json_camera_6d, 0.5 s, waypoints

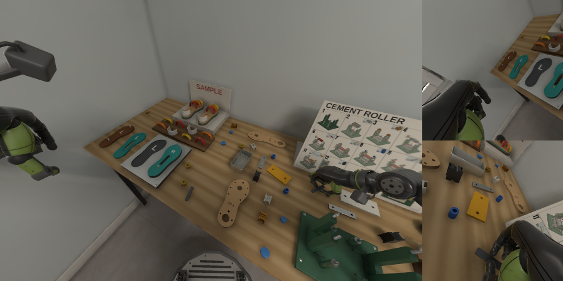R 412 185 548, 0 72 69, -41 -63 66, 2, tips 18 32 108, 19 54 109, 6 44 66, -10 40 59, -21 40 53. L -295 35 264, 0 72 69, 63 54 -56, 38, tips 15 -10 115, 15 -84 116, 6 -44 74, -10 -40 66, -21 -39 59. Base. Head 1 44. Camera 542, 0 -72 -70
{"right": {"position": [0.412, 0.185, 0.548], "rotation": [-0.913, 0.282, -0.294, -0.407, -0.630, 0.661], "gripper": 0.002, "thumb": [0.018, 0.032, 0.108], "index": [0.019, 0.054, 0.109], "middle": [0.006, 0.044, 0.066], "ring": [-0.010, 0.040, 0.059], "little": [-0.021, 0.040, 0.053]}, "left": {"position": [-0.295, 0.035, 0.264], "rotation": [0.776, -0.436, 0.456, 0.631, 0.541, -0.556], "gripper": 0.038, "thumb": [0.015, -0.010, 0.115], "index": [0.015, -0.084, 0.116], "middle": [0.006, -0.044, 0.074], "ring": [-0.010, -0.040, 0.066], "little": [-0.021, -0.039, 0.059]}, "base": [0.000, 0.000, 0.000], "head": [0.017, 0.771]}

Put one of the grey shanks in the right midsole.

{"right": {"position": [0.386, 0.155, 0.522], "rotation": [-0.871, 0.342, -0.354, -0.492, -0.601, 0.630], "gripper": 0.000, "thumb": [0.018, 0.034, 0.105], "index": [0.020, 0.047, 0.105], "middle": [0.006, 0.045, 0.063], "ring": [-0.010, 0.041, 0.057], "little": [-0.021, 0.041, 0.051]}, "left": {"position": [-0.296, 0.035, 0.264], "rotation": [0.776, -0.436, 0.455, 0.631, 0.541, -0.556], "gripper": 0.038, "thumb": [0.015, -0.011, 0.114], "index": [0.015, -0.083, 0.116], "middle": [0.006, -0.044, 0.075], "ring": [-0.010, -0.040, 0.066], "little": [-0.021, -0.038, 0.058]}, "base": [0.000, 0.000, 0.000], "head": [0.017, 0.771]}
